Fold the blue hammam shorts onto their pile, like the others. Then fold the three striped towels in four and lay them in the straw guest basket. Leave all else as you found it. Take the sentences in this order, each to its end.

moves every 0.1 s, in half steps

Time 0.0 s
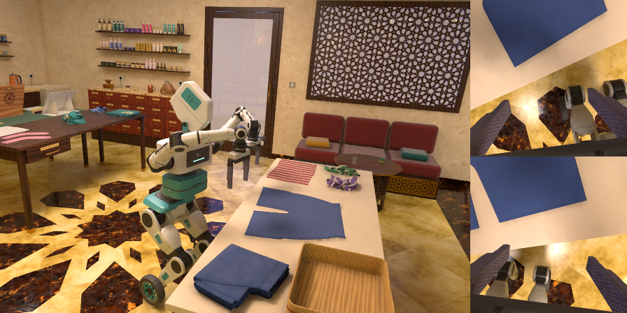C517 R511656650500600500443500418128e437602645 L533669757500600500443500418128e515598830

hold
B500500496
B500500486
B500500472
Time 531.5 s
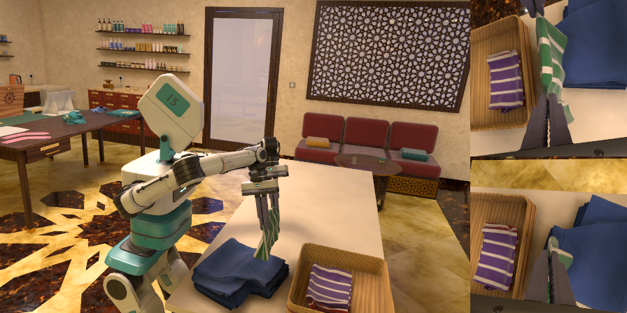C517 R535647523517593469408526530004e470582492 L549646564512589456409527530005e526619659

R527492483 L527492483499500496500
R532490480499500496500 L532490480498500494500
R537492479498500494500 L538490478498500494500
R543492474497500492500 L544492476497500492500
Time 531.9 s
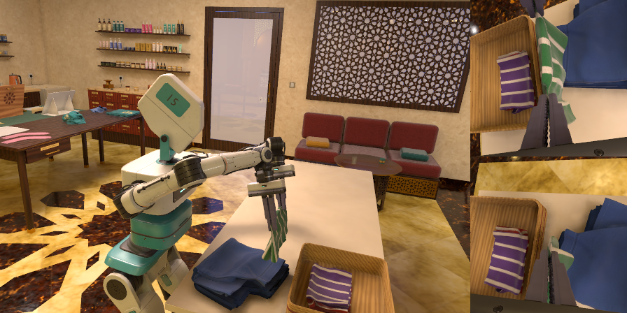C517 R543645518521592468410531530004e471583492 L557644559515588456410531531005e527618654

R548490471496500491500 L548492471496500491500
R551492471496502491500 L552492470496498491500
R552492470498502490500 L555492471498498490500
R554492469496500488500 L555492471496500488500
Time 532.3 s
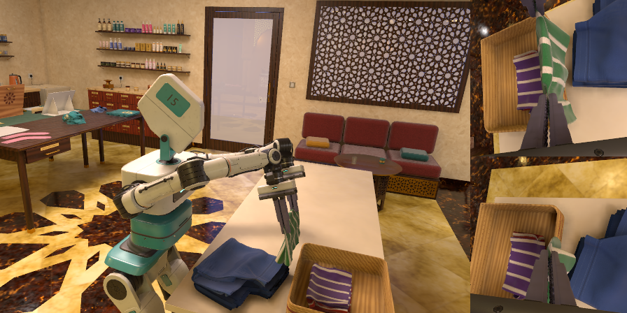C517 R553643513525590466412536530004e473586494 L567643554520586454412536530005e528617647

R554494472496500488500 L554494469496500488500
R555496474496500488500 L555496474496500488500e502494474
R555496474496500488500 L555496474495500486500e501494477
R553498475496500488500 L553496475495500486500e501498477
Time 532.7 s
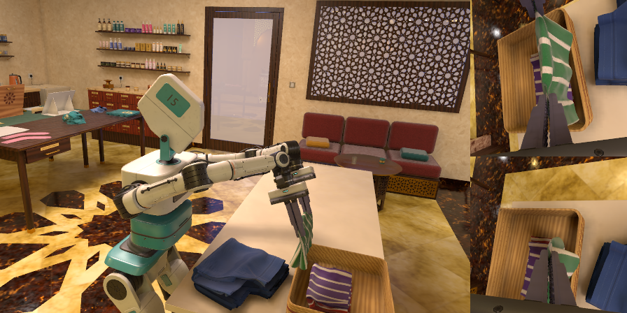C517 R565642506533587463415544529004e476588496 L578642547527583451415545530005e529616641

R553498475495500486500 L554498476495500486500
R554498476495500486500 L554500476495500486500
R554500479495500486500 L554500479495498486500
R555500481495500486500 L555498481495498486500
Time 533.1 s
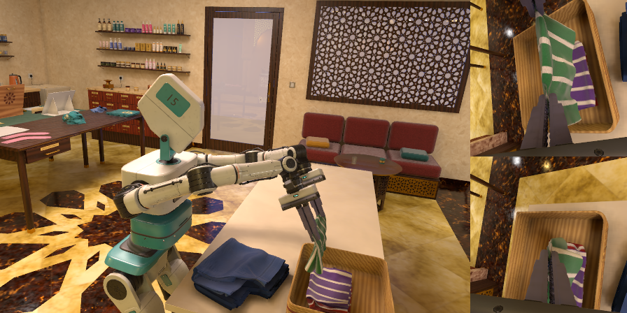C517 R576642501541582460420553528004e480592499 L590641542534579449420553528005e529617635

R555500481495498486500 L555500481495500486500
R558504481494500485500 L558506481494500485500
R561512482493500483500 L559512480493500483500
R561518482495500482500 L559518480493498480500
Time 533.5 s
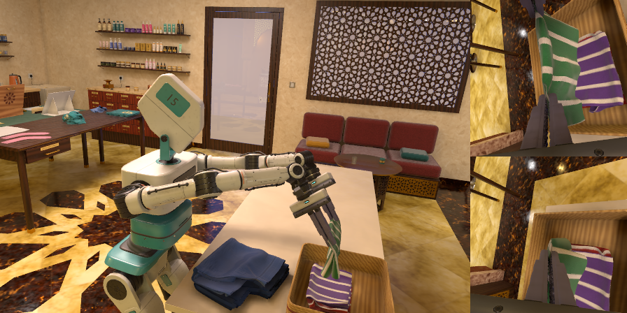C517 R590644496550575457427563525004e484598504 L604643537543571445427564526005e529619629

R559524480495500482500 L559524480493498480500
R556530482493500480500 L555530481495500482500
R553536485495498482500 L552534483493500483500
R544538486495498486500 L542538487495500486500
